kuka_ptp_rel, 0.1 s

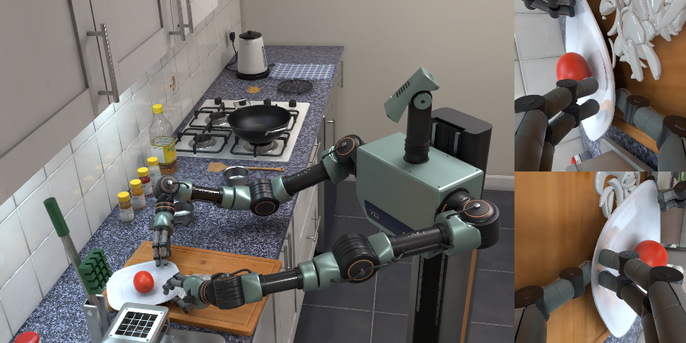R joints 51 32 57 -108 91 121, 695 -351 43, 44 68 -59, 39 45 81, 0, tips 0 -11 144, 12 6 145, -12 4 146. L joints 76 -22 11 -126 52 106, 737 -195 55, 32 -85 -43, -10 42 -90, 12, tips 0 21 146, 12 -10 145, -12 -8 146. Torso joints 600. Camera 1169 1032 1115, -44 -75 -48, -84 53 -6

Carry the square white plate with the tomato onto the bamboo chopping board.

R: PTP_REL {A1 0.69, A2 -0.04, A3 -1.25, A4 -0.55, A5 -0.31, A6 -0.45}
R: GRIP(0.4)
L: GRIP(9.3)
L: SET_thumb({thumb_x 0.0, thumb_y -1.1, thumb_z -1.2})
